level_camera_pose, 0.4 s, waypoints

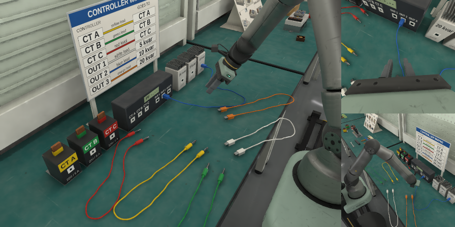R 156 572 883, -53 85 2, 3 -1 100, 30. Base. Camera 684, 0 62 78, 100 0 0
R539643471447585502503499600030 B500500500

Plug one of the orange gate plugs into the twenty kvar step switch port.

R559653471450585482466500594030
